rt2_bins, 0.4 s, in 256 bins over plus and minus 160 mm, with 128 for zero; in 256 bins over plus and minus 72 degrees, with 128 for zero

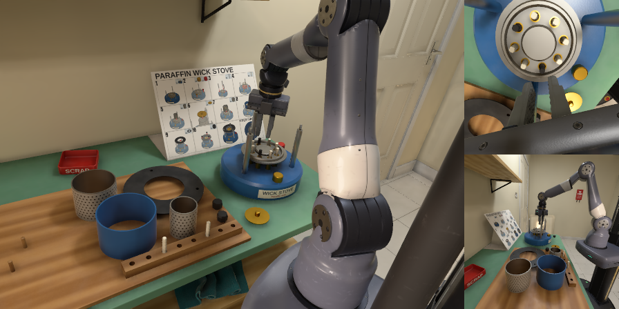R 432 -272 186, 0 0 -100, -91 -41 0, 20. Base. Camera -44 524 650, 51 -69 -51, -77 -64 10

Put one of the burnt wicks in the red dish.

0 127 127 116 128 128 128 208 128 128 128
